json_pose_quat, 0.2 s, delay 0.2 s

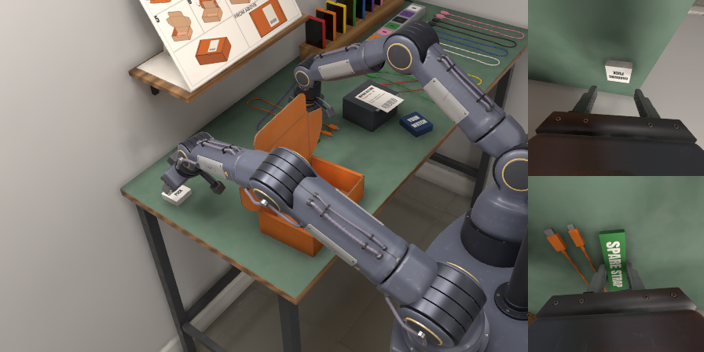R 671 -263 20, 24 -4 -97, 15 99 0, 36. L 783 114 75, 60 -14 -78, 9 99 -11, 68. Base. Camera -90 802 1054, 48 -56 -68, -80 -59 -8
{"right": {"position": [0.671, -0.263, 0.020], "rotation": [0.122, 0.074, 0.990, -0.009], "gripper": 0.036}, "left": {"position": [0.783, 0.114, 0.075], "rotation": [0.322, 0.026, 0.944, -0.067], "gripper": 0.068}, "base": [0.000, 0.000, 0.000]}

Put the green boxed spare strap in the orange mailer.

{"right": {"position": [0.651, -0.266, 0.070], "rotation": [0.121, 0.030, 0.992, -0.004], "gripper": 0.033}, "left": {"position": [0.783, 0.114, 0.076]}}
